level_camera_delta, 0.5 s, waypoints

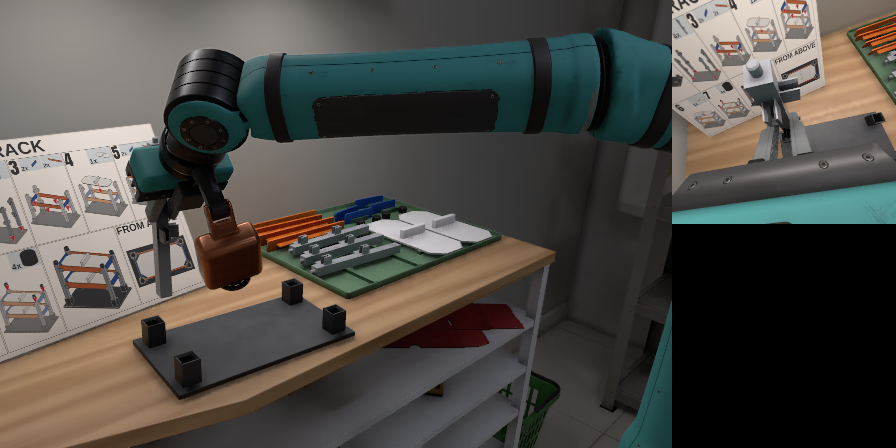R -218 242 729, -42 72 56, 80 0 60, 16. Camera 446, 1 33 95, 100 -4 0

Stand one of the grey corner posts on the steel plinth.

R487511485501498501484
